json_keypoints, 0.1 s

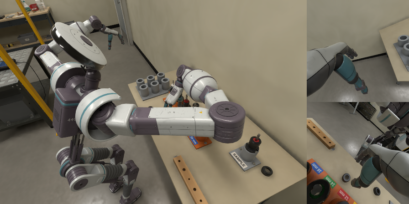R 472 -236 159, 0 1 -100, -100 8 0, 71, tips 21 12 153, 34 104 154, 9 103 155. L 603 587 331, 0 0 -100, -100 0 0, 119, tips 22 14 152, 30 -130 154, 6 -130 154. Camera -47 -740 916, 44 59 -68, 74 -66 -10
{"right": {"points": [472.1, -237.1, 278.8, 517.6, -239.8, 158.9, 427.3, -233.0, 158.6], "thumb": [20.7, 12.3, 153.5], "index": [33.5, 103.5, 154.3], "middle": [9.1, 103.1, 154.8]}, "left": {"points": [603.1, 586.9, 450.8, 533.6, 587.0, 330.8, 672.6, 587.0, 330.7], "thumb": [21.6, 13.5, 151.9], "index": [29.9, -129.7, 153.6], "middle": [5.8, -130.2, 154.5]}}

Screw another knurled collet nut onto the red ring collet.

{"right": {"points": [468.0, -232.6, 257.9, 511.7, -221.0, 138.0, 424.7, -245.3, 137.9], "thumb": [20.6, 12.6, 153.2], "middle": [9.0, 102.7, 154.8]}, "left": {"points": [602.7, 587.3, 450.0, 533.1, 587.3, 330.0, 672.1, 587.3, 329.9]}}
